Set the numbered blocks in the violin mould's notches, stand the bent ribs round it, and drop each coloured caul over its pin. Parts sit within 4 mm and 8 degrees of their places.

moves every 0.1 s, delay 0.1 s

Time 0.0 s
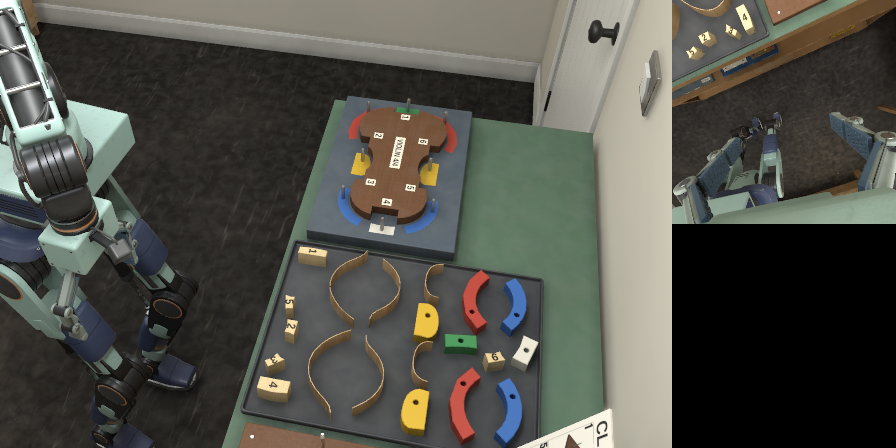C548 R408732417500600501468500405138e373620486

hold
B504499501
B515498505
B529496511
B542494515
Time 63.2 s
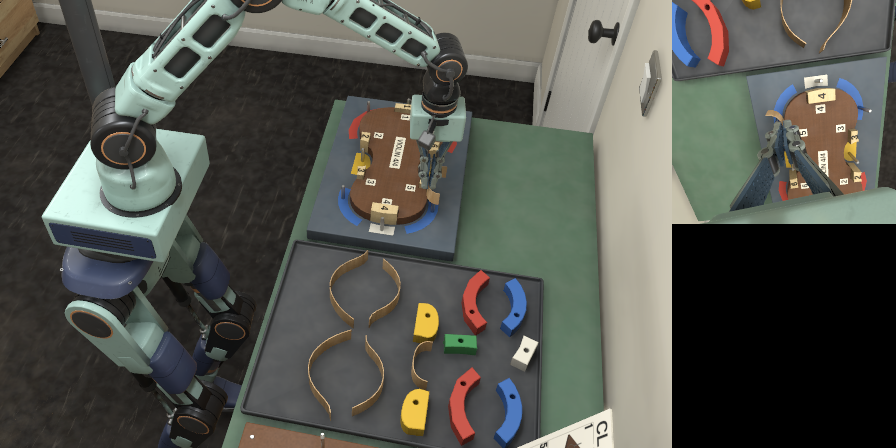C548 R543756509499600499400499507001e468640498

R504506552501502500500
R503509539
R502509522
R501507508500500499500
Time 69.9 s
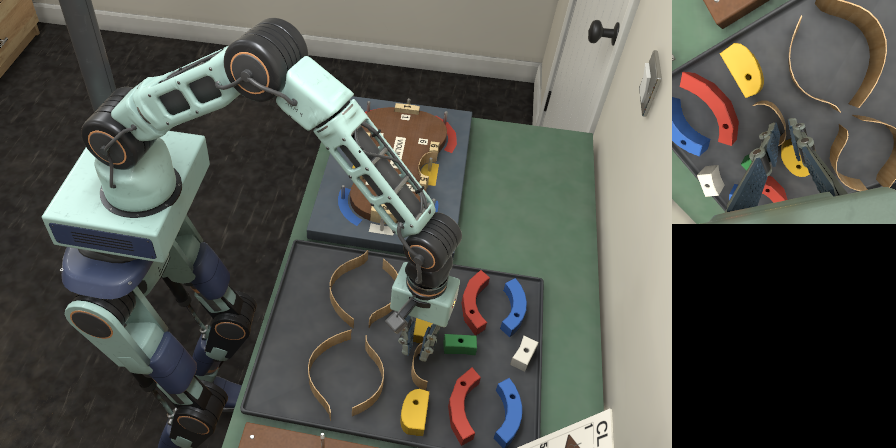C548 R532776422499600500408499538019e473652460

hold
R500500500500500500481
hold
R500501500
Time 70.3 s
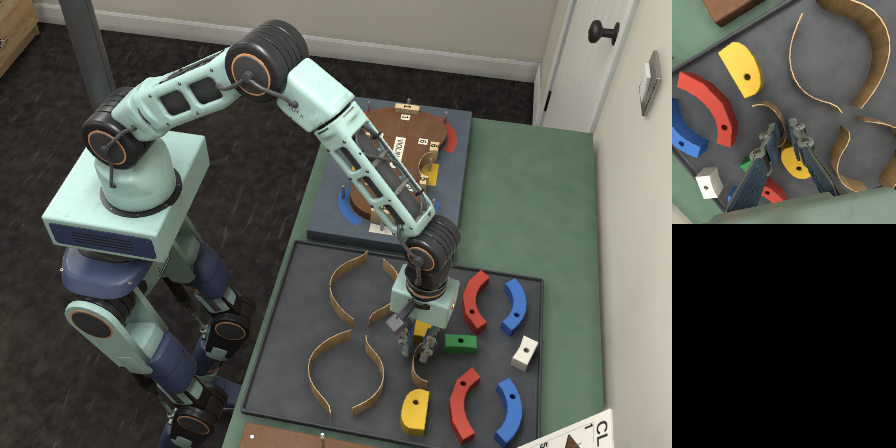C548 R532777422499600500408499538016e474652460

hold
hold
hold
hold
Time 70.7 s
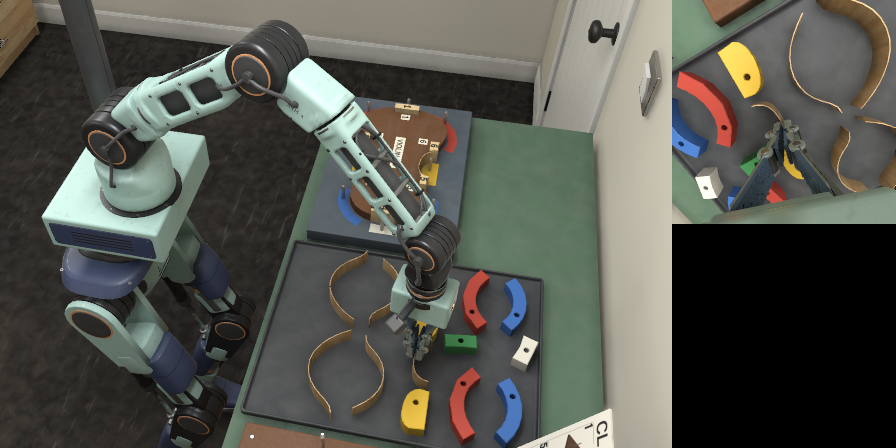C548 R532777422499600500408500538002e474652460

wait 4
R499501500
hold
hold
R500493500
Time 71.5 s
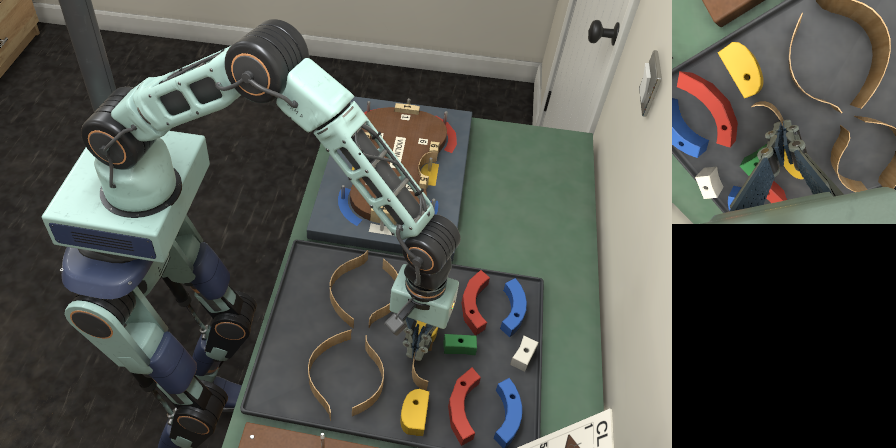C548 R532777422500600500408500538001e474652460

R500482502
R499465507500495500500
R497455515500487500500
R496462528500477500500
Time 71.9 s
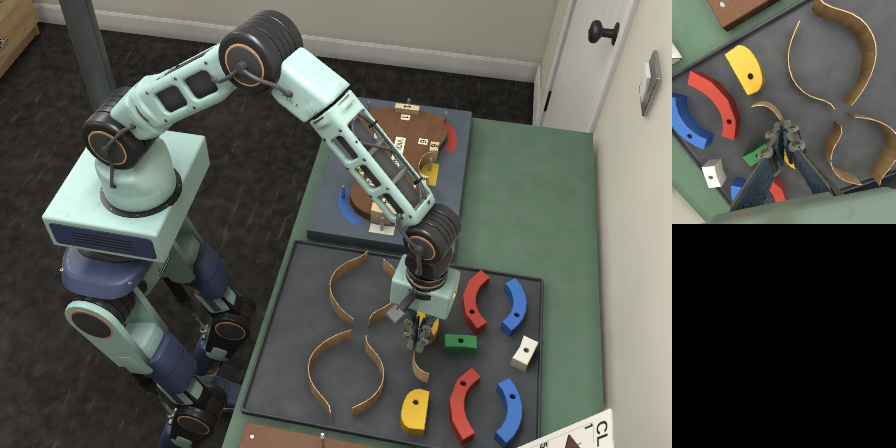C548 R532769423500600500407500536001e470648462

R494476538500469501500
R493488543500466501500
R493494544501465501500
R493497544501465501500
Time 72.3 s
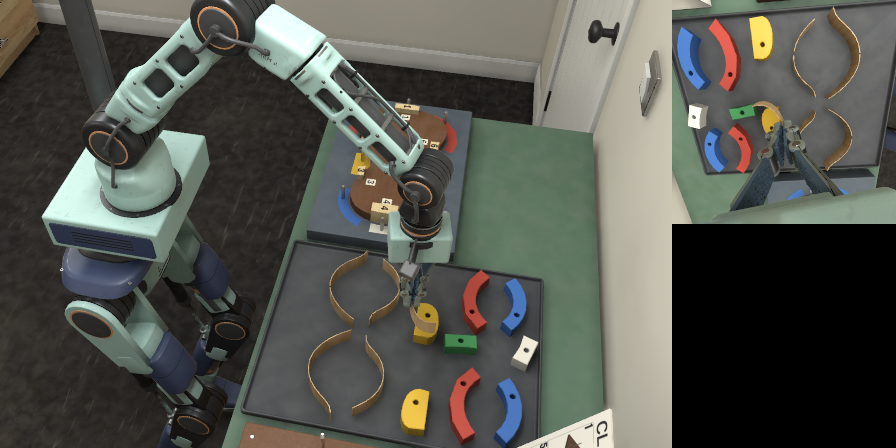C548 R529757438500600499400500494001e462638468

R493499544501464501500
R493500544500464500500e490491506
R493501544500465500500
R492500544500465500500
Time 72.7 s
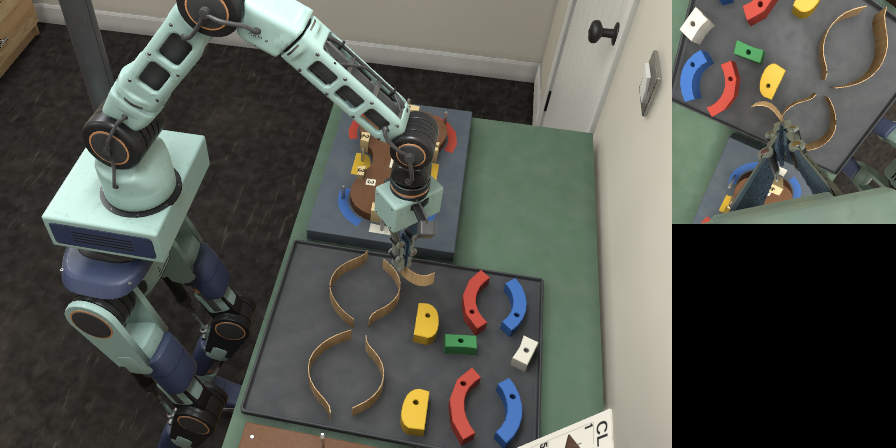C548 R526756460500600500422499437001e456632473

R493500545501465500500
R493500544501465501500
R493500543500465501500
R493500544500464500500
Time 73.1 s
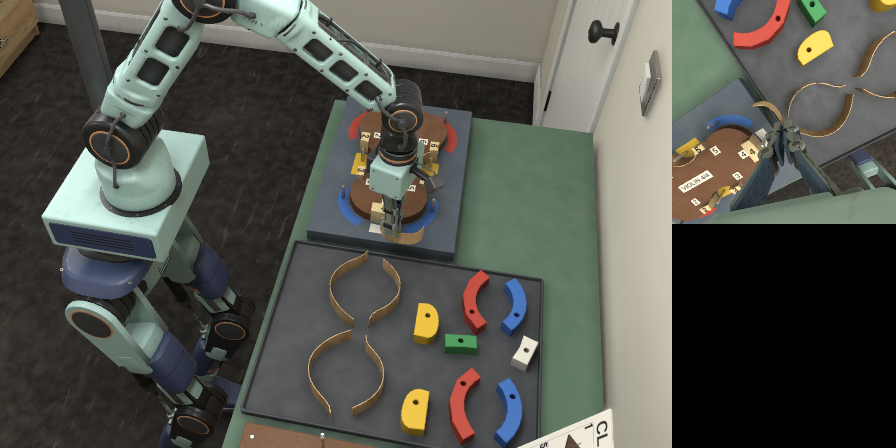C548 R523756477500600500459500409001e454630476

R492500544501464500500
R493500544501464500500
R493500544500465501500
R493500545500465501500
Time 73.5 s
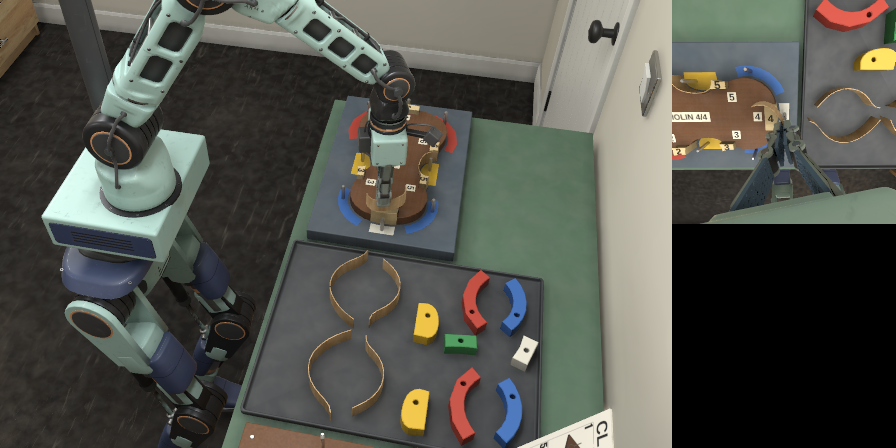C548 R519756499500600500520500402001e454630481

R493500544501465500500
R493501544501465500500
R493501543501466500500
R493502543501466500500
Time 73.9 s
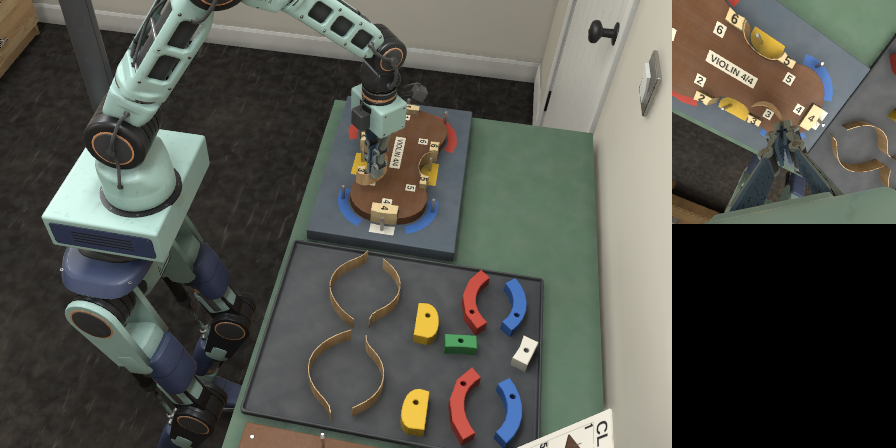C548 R516756516499600500562501422001e455630484

R493504541500467500500
R495506534500472500500e513509506
R496508526501479500500e512509504
R498508515501488500500e508507502
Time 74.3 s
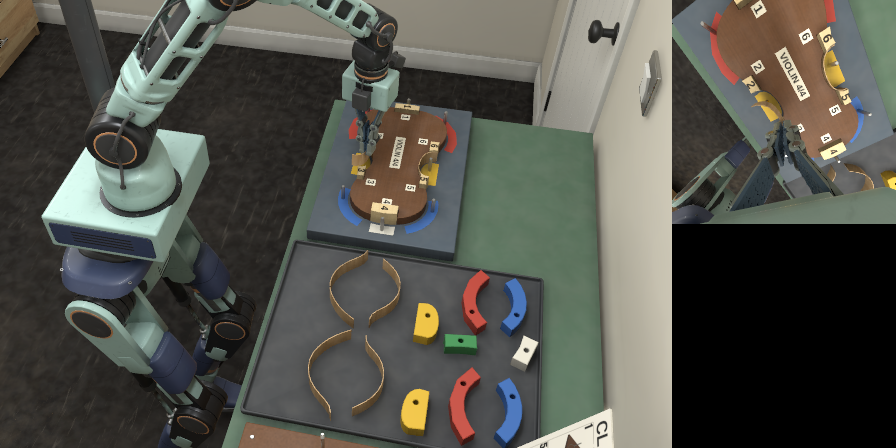C548 R513758535499600500593501464001e462635489

R499506506e505504501
R500503501
R500501499500500500500
hold
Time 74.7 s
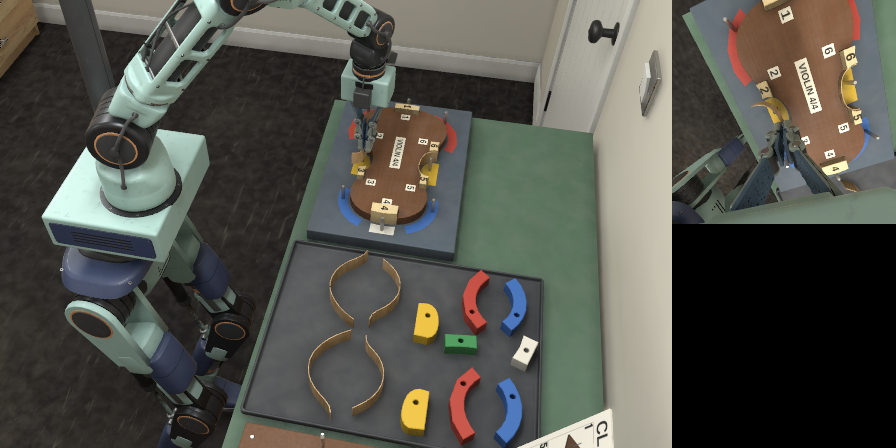C548 R512760538499600500596501471001e463636489

R500500500
hold
R500502500
R500505499
R500506500
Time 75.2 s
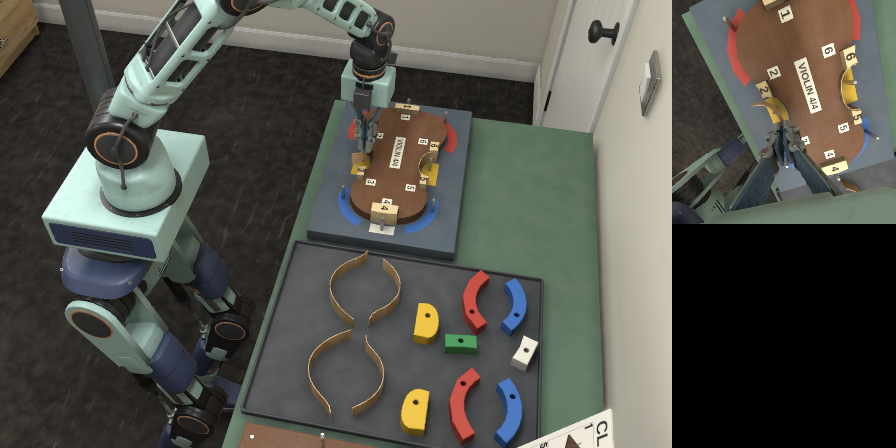C548 R512761537499600500596501471001e463636489

R501505500
R502504500
R502504500
R502504499
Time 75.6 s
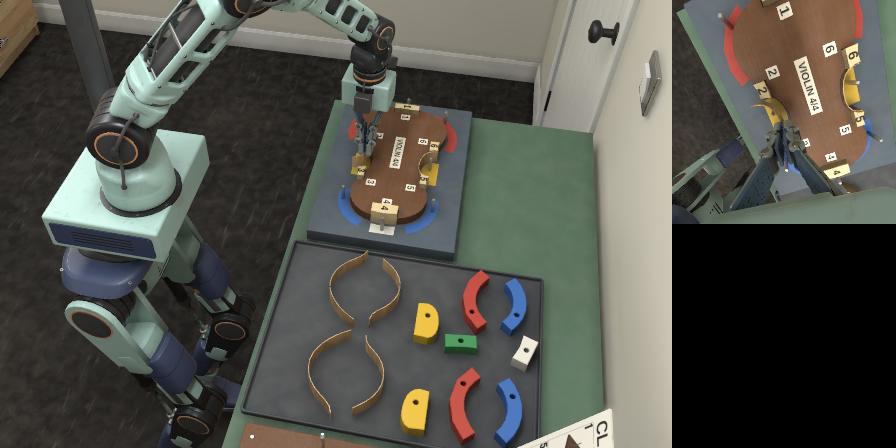C548 R513763537499600500596501471001e464637489

R503504499
R504504500
R503504500
R502504500
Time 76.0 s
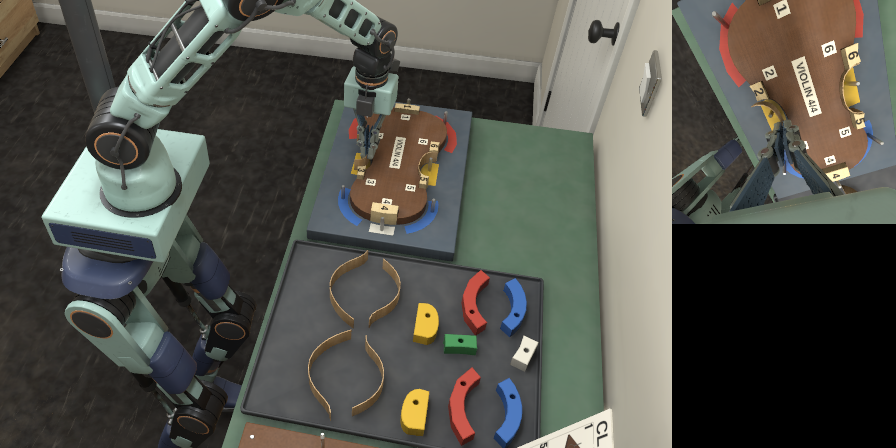C548 R514765537499600500596501471001e466638489

R502505500
R502505500
R502505500
R501504500
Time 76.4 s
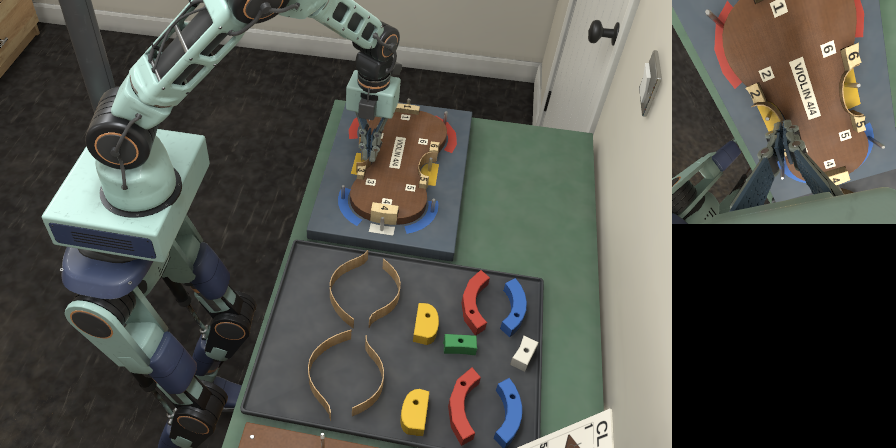C548 R515767537499600500596501471001e467640490

R501505500
R501505499
R502505499
hold
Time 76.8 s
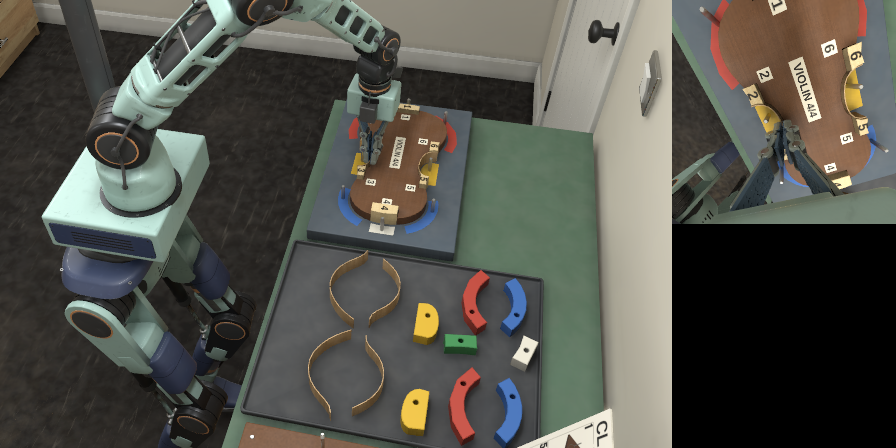C548 R516769537499600500596501471001e469641490

R500502500500500500510
R500501500500500499507
hold
hold
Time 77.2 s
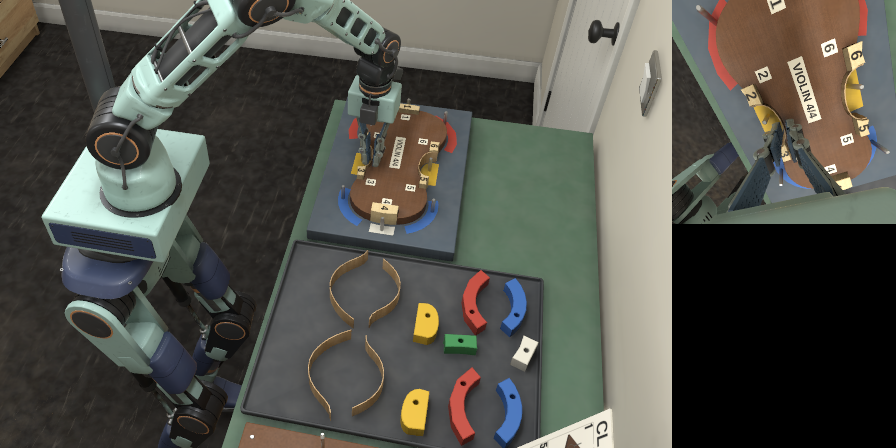C548 R516770537499600500596501471013e469641490

hold
hold
R500493500
R499484496
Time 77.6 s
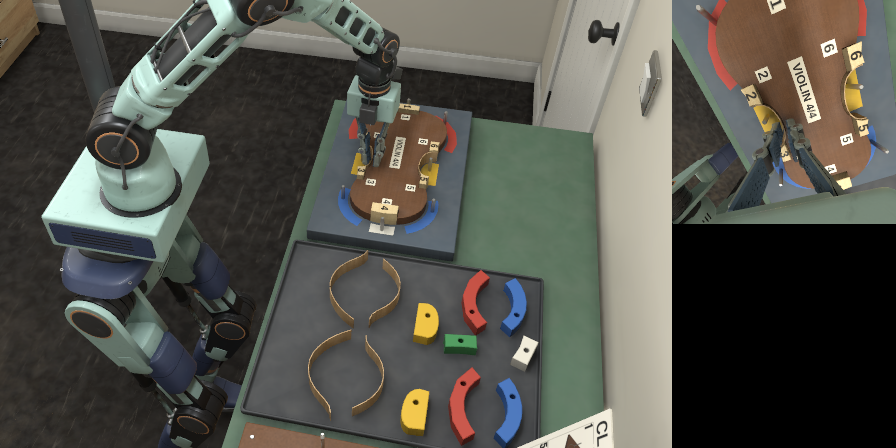C548 R516770537500600500596500471013e469641490

R493480476500501500500
R487481454500502501506
R483487441500502501500
R482494437500502501500
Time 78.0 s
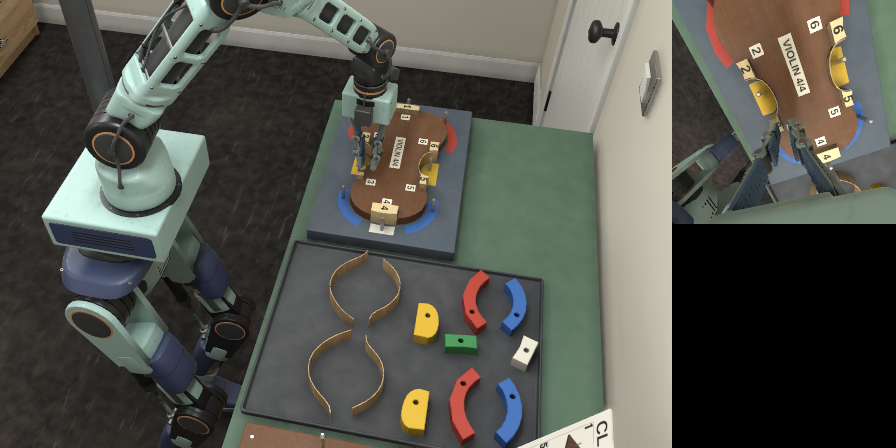C548 R512762524500600500595500469019e461634484

R482499437500502500500
R482500436500502500500
R481501435499502501500
R482501437499502501500
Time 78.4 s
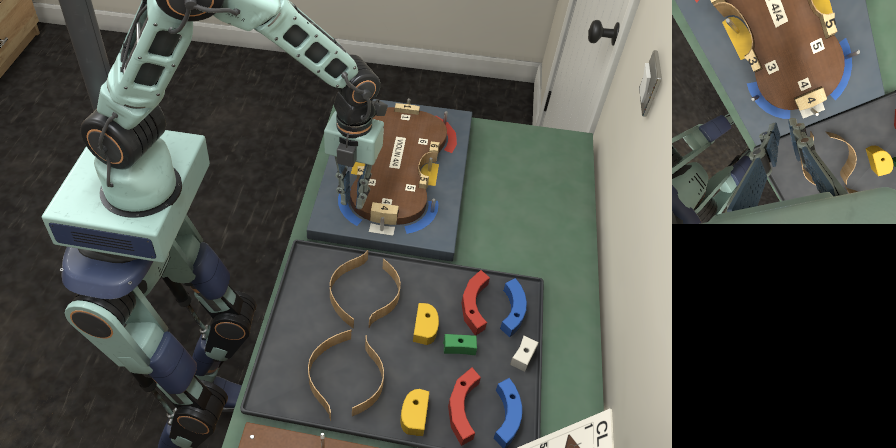C548 R504761495500600501594500466019e448628473

R483505439499503500500
R483509442e488501478
R487515455499501501500e497505479
R491520470499501501500
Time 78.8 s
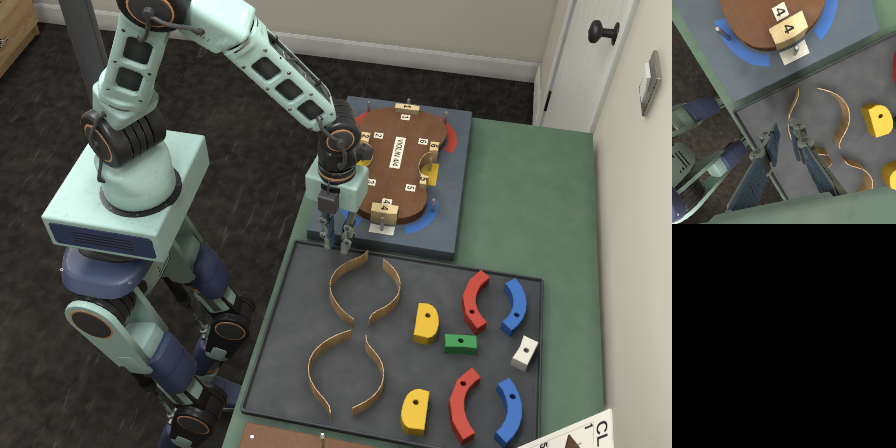C548 R497764470500600501593500463019e440626464

R496517486
R499510496
hold
hold
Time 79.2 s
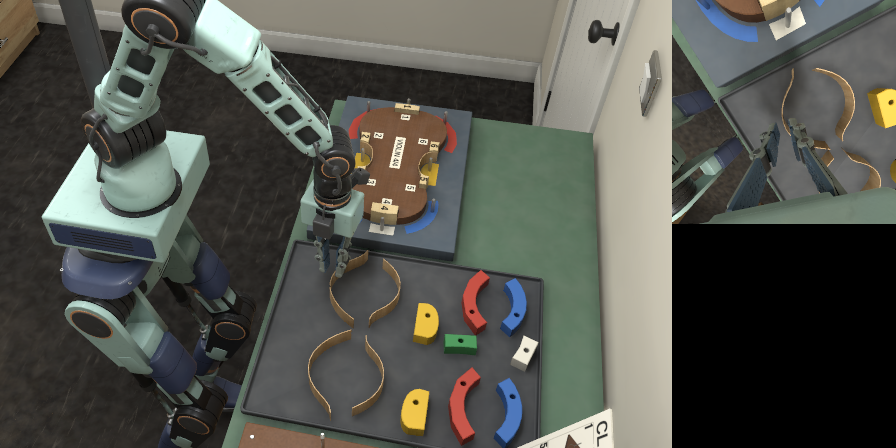C548 R495770464499600501593501462019e443629459

hold
hold
R500505500
R500510500
R500513500
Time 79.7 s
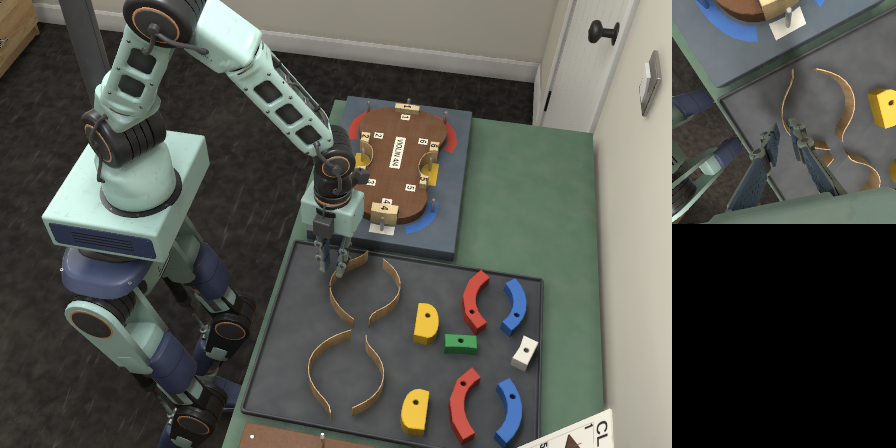C548 R495770464499600500593501463019e444629459

R500513500
R500511500
R500507500
hold
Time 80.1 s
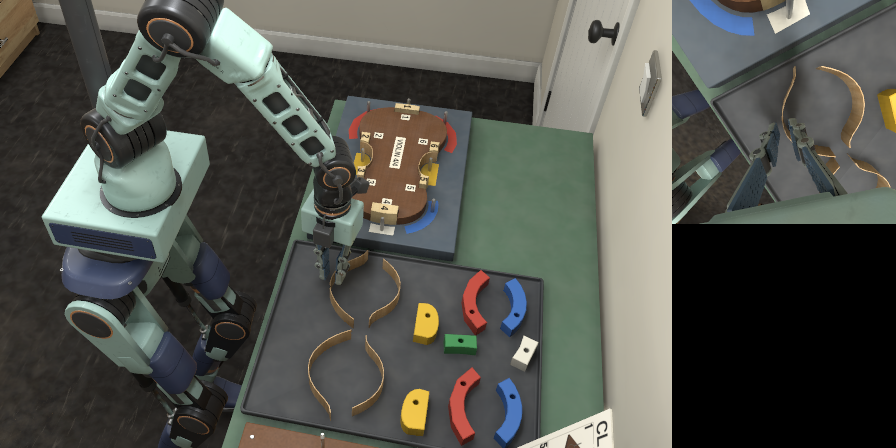C548 R495776464499600500593501462019e448632458

R500501500
R500500500500500500481
R500500500
hold
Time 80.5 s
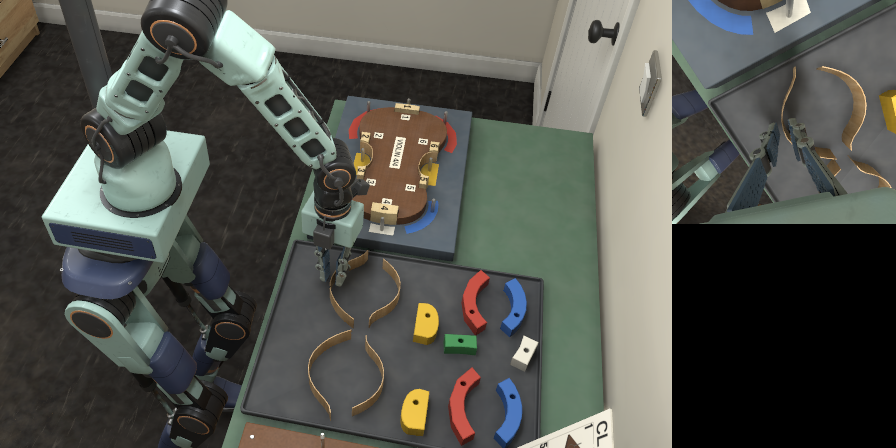C548 R495777464499600500593501463016e448632458

hold
hold
hold
hold
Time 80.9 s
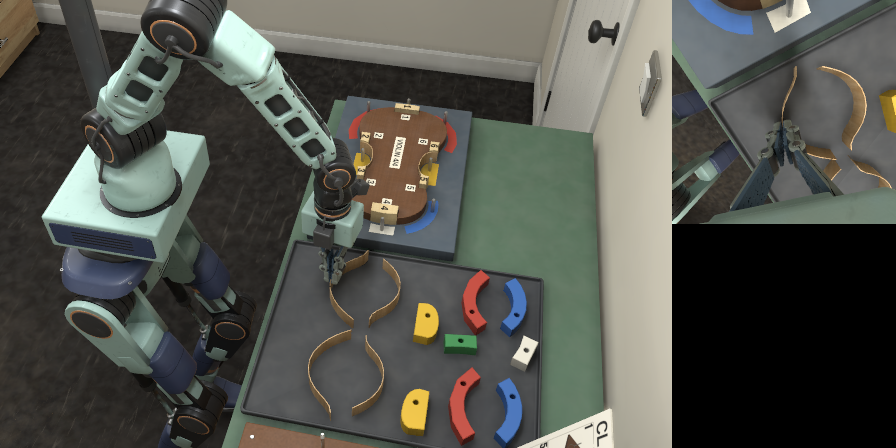C548 R495777464499600500593501463001e448632458

hold
R500493500
R501482501500501500500
R503466505500504500500
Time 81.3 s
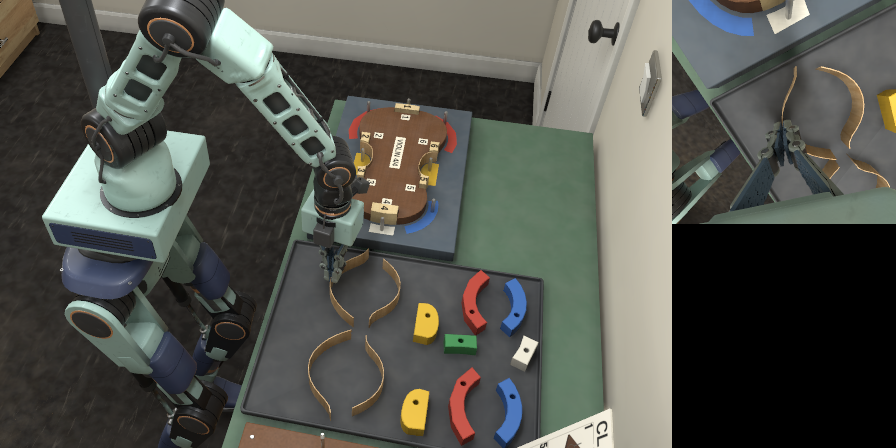C548 R496773464499600500592501462001e446630459

R508456512500509500500
R516462526501518500500
R523476537501527500500
R527487542500531500500
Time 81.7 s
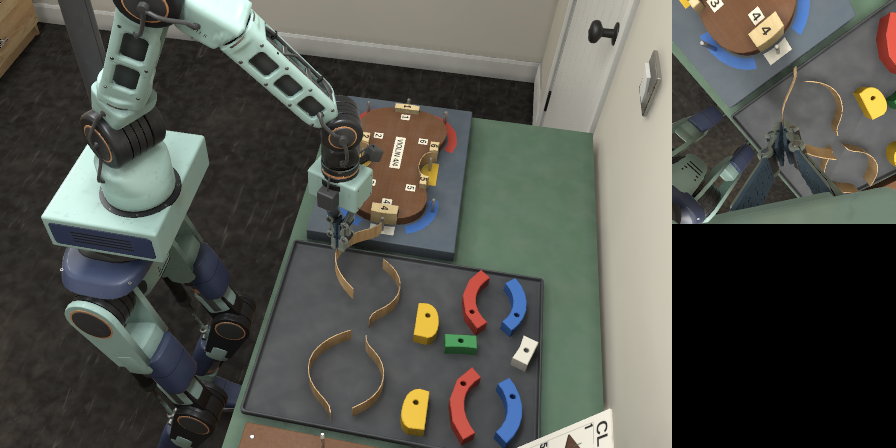C548 R500759472500600500583500444001e439625466

R528493544500532500500
R528498544501531500500
R528499543501531499500
R527500543501532499500
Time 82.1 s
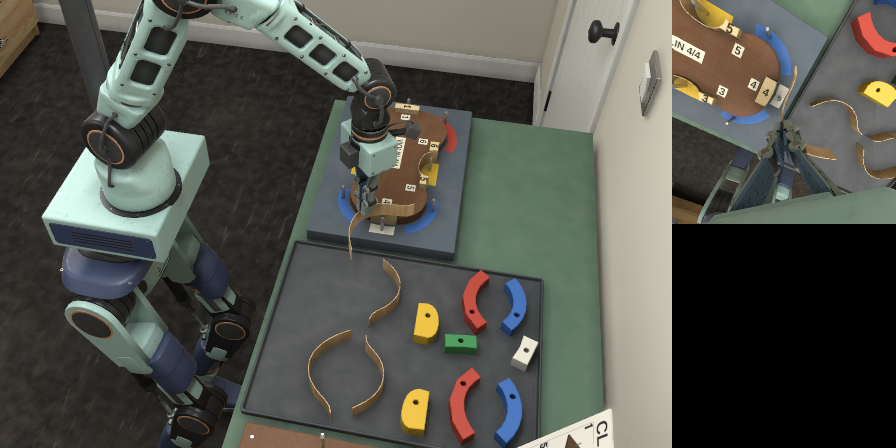C548 R514756493499600500543500410001e450628476

R527500543500532499500
R528500543500532500500
R528500543500532500500
R528500543501532499500
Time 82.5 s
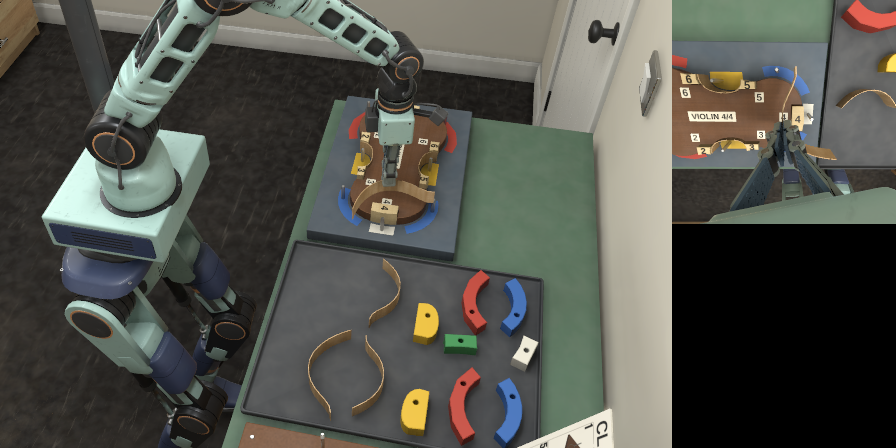C548 R525756510498600500501500400001e458632484

R527500543501532499500
R527500542500532499500
R527500542500531499500
R527500543500531499500
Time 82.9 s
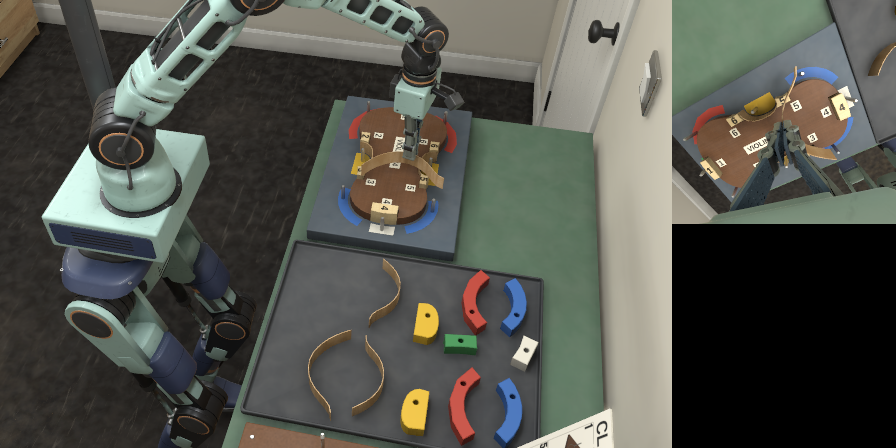C548 R537756529498600500454499411001e467640496

R527500543500532499500
R528500543500532499500
R528501542501531499500
R528502542501531499500
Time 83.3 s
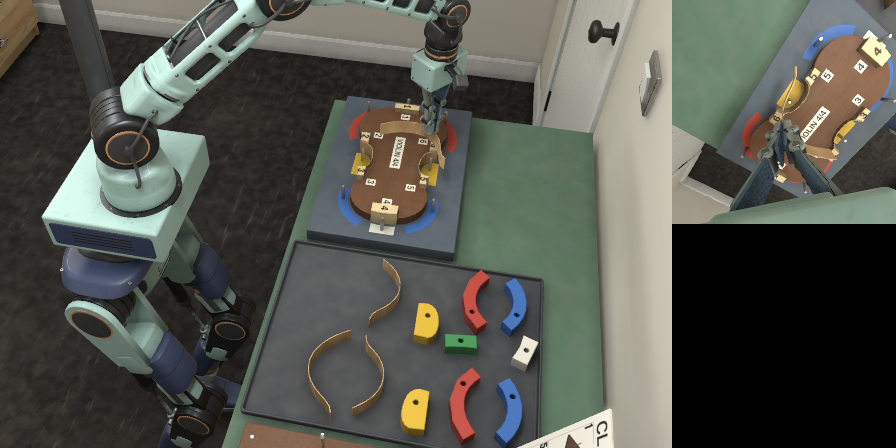C548 R550757550499600500415499448001e477656514

R526504540500529499500
R522506534500525499500
R517508525501519499500
R511507514501511499500
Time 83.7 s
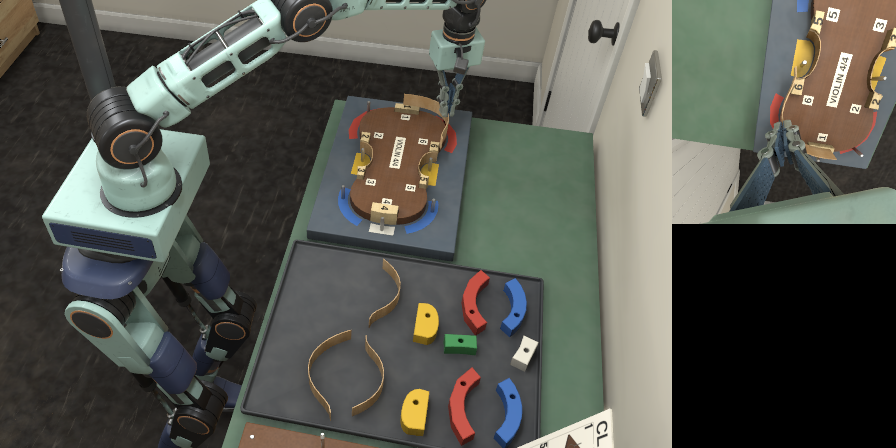C548 R559759564499600499402498479001e482671523

R505506506501504499500
R501503501
hold
hold
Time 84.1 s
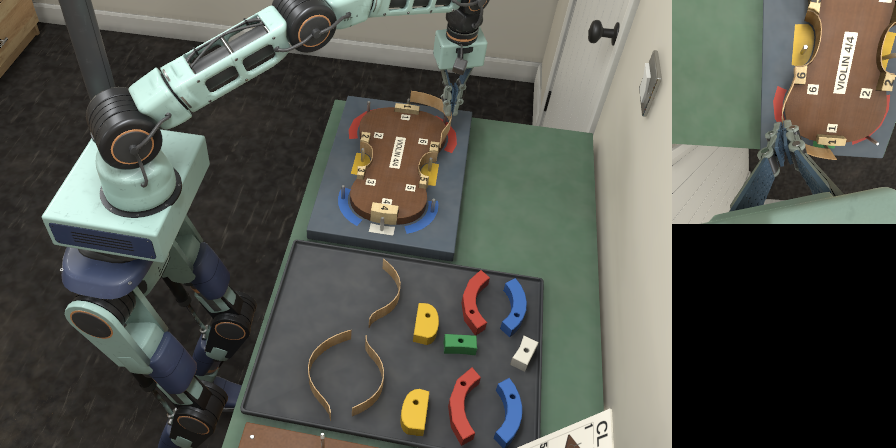C548 R560761566500600500401500486001e484677526

hold
R501501500
R501504500
R500506500
R500505500
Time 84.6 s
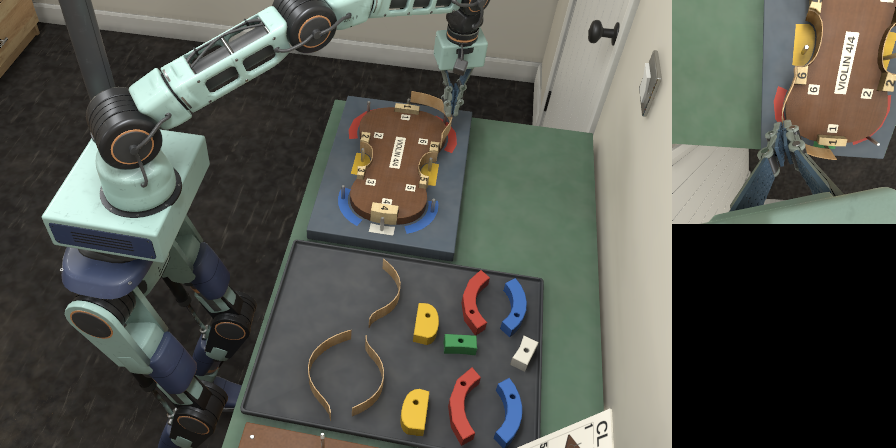C548 R561762566499600500401499486001e484678526

R500505500
R500506500
R500506500
R500505500
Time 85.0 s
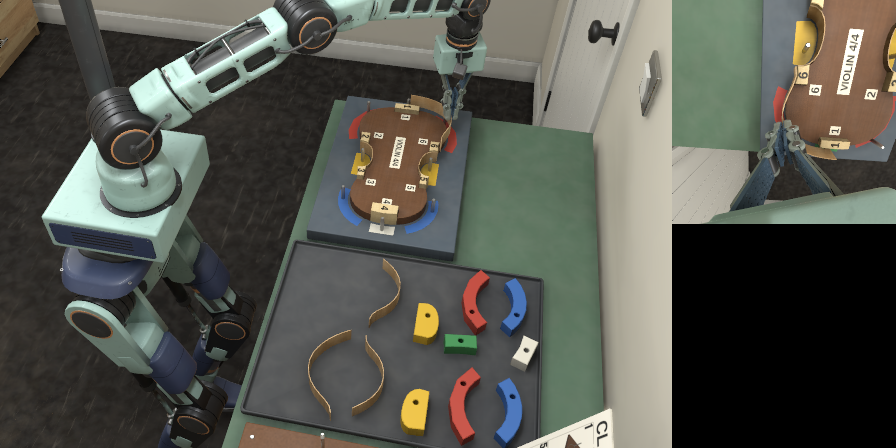C548 R561765566499600500401500486001e484679526

R500505500
R499505500
R499505500
R499504500
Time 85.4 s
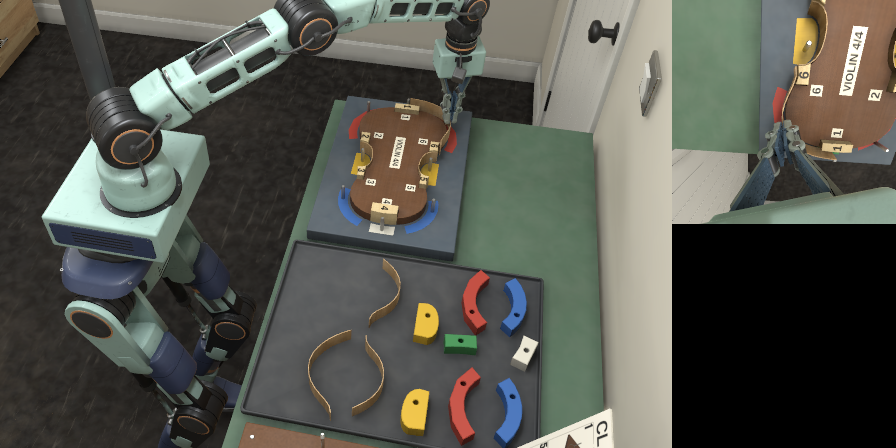C548 R560767566499600500401499486001e484679526

R498505499
R498505499
R499505499
R499505499
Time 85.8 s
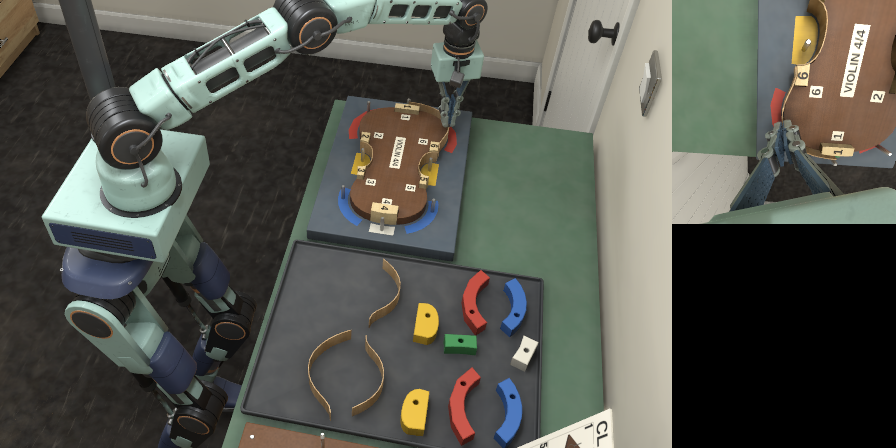C548 R560769566500600500401500486001e484678526

R499505500
R500503500
R500501500500500499510
R500500500500500499507
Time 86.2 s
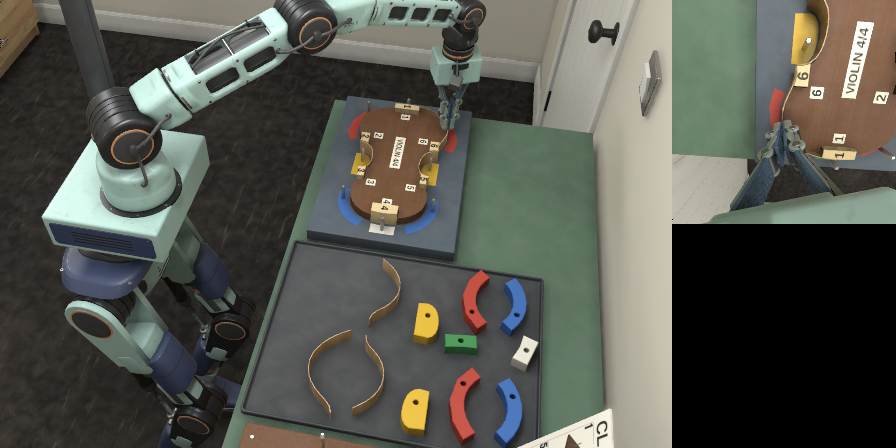C548 R559771566499600500401500486001e484679526

hold
hold
hold
hold
